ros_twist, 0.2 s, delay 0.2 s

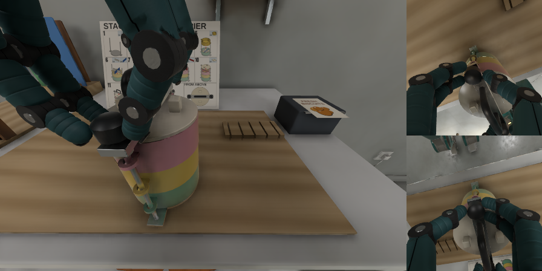R 280 67 184, 0 0 -100, 19 98 0, 22, tips 0 -19 145, 12 18 146, -12 21 147. L 427 61 184, 0 0 -100, -50 -87 0, 23, tips 0 21 145, 12 -18 146, -12 -20 147. Base. Head 0 37. Camera 195 0 234, 80 0 -60, 0 -100 0

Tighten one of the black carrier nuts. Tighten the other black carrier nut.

right_twist: {linear: {x: 0.006, y: -0.001, z: -0.001}, angular: {x: 0.00, y: 0.00, z: 2.12}}
right_gripper: {position: 0.024}
right_thumb: {thumb_x: 0.000, thumb_y: -0.005, thumb_z: 0.001}
right_index: {index_x: 0.000, index_y: 0.009, index_z: 0.000}
right_middle: {middle_x: 0.000, middle_y: 0.000, middle_z: 0.000}
left_twist: {linear: {x: 0.002, y: 0.004, z: -0.001}, angular: {x: 0.00, y: 0.00, z: 2.13}}
left_gripper: {position: 0.024}
left_thumb: {thumb_x: 0.000, thumb_y: 0.000, thumb_z: 0.000}
left_index: {index_x: 0.000, index_y: -0.005, index_z: 0.000}
left_middle: {middle_x: 0.000, middle_y: 0.000, middle_z: 0.000}
cmd_vel: {linear: {x: 0.000, y: 0.000}, angular: {z: 0.00}}
head: {pan: 0.00, tilt: 0.00}
